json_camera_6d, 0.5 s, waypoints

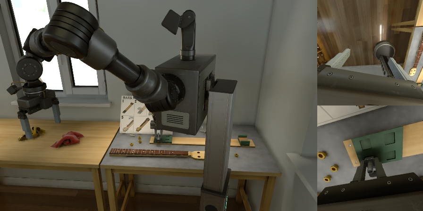R 0 226 1668, 2 93 37, 99 2 -10, 25. L -394 74 793, 2 93 38, 39 -36 85, 110. Base. Camera 1692, -2 -93 -38
{"right": {"position": [0.000, 0.226, 1.668], "rotation": [0.100, -0.375, 0.922, 0.995, 0.019, -0.100], "gripper": 0.025}, "left": {"position": [-0.394, 0.074, 0.793], "rotation": [-0.921, -0.128, 0.368, 0.390, -0.357, 0.849], "gripper": 0.110}, "base": [0.000, 0.000, 0.000]}

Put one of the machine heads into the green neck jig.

{"right": {"position": [-0.001, 0.237, 1.672], "rotation": [0.101, -0.375, 0.922, 0.995, 0.019, -0.101], "gripper": 0.000}, "left": {"position": [-0.395, 0.074, 0.793], "rotation": [-0.921, -0.128, 0.369, 0.390, -0.357, 0.849], "gripper": 0.110}, "base": [0.000, 0.000, 0.000]}
